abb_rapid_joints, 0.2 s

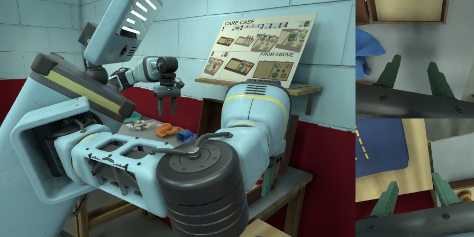R joints 136 69 -88 114 -78 102 -157, 444 -358 184, 0 1 -100, -38 92 1, 60. L joints 133 54 -78 116 -74 105 -17, 439 248 216, 1 0 -100, -99 -14 -1, 48. Torso joints 350. Base. Camera 87 -794 477, 35 90 -25, 93 -36 3
T_ROB_R: MoveAbsJ [136.0,69.2,-88.0,113.7,-78.3,102.2,-156.7], vmax, fine, tool0;
T_ROB_R: g_MoveTo 59.7;
T_ROB_L: MoveAbsJ [132.9,53.7,-78.3,116.0,-74.3,105.4,-16.8], vmax, fine, tool0;
T_ROB_L: g_MoveTo 48.0;
Set_torso [350.1];
Set_base [0.0,0.0,0.0];

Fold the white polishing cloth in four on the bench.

T_ROB_R: MoveAbsJ [136.0,69.2,-87.9,113.9,-78.3,102.2,-156.5], vmax, fine, tool0;
T_ROB_L: MoveAbsJ [132.9,53.9,-78.3,116.1,-74.3,105.4,-16.9], vmax, fine, tool0;
Set_base [-3.2,19.5,1.3];
